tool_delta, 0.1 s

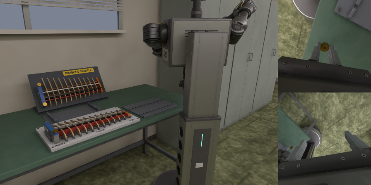R 654 256 1776, 0 100 0, 96 0 27, 110. L 371 504 1538, -1 100 0, -77 -1 64, 23. Base. Camera 1383, 0 29 96, 100 0 0

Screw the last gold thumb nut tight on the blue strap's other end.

R500500500 L500500500500500500477 B500500501
